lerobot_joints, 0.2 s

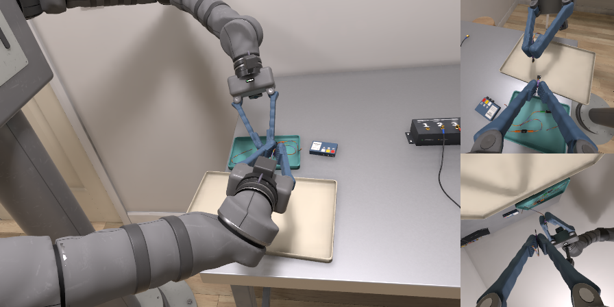R joints 71 38 -98 72 -16 49 72, 629 -43 119, 16 96 -23, -95 21 25, 1. L joints 77 37 -96 88 -84 44 -62, 604 28 83, 16 -68 -72, -99 -9 -13, 3. Camera 663 -581 548, -18 77 -61, 98 10 -15
{"right_j1.pos": 71.0, "right_j2.pos": 38.0, "right_j3.pos": -98.0, "right_j4.pos": 72.5, "right_j5.pos": -16.1, "right_j6.pos": 49.0, "right_j7.pos": 71.8, "right_grip.pos": 1, "left_j1.pos": 77.4, "left_j2.pos": 36.6, "left_j3.pos": -95.6, "left_j4.pos": 87.8, "left_j5.pos": -84.5, "left_j6.pos": 44.4, "left_j7.pos": -62.1, "left_grip.pos": 2}

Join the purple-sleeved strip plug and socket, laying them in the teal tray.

{"right_j1.pos": 72.4, "right_j2.pos": 38.3, "right_j3.pos": -100.3, "right_j4.pos": 73.4, "right_j5.pos": -12.1, "right_j6.pos": 46.2, "right_j7.pos": 82.4, "right_grip.pos": 0, "left_j1.pos": 78.3, "left_j2.pos": 37.8, "left_j3.pos": -97.6, "left_j4.pos": 91.6, "left_j5.pos": -89.1, "left_j6.pos": 40.6, "left_j7.pos": -49.3, "left_grip.pos": 0}
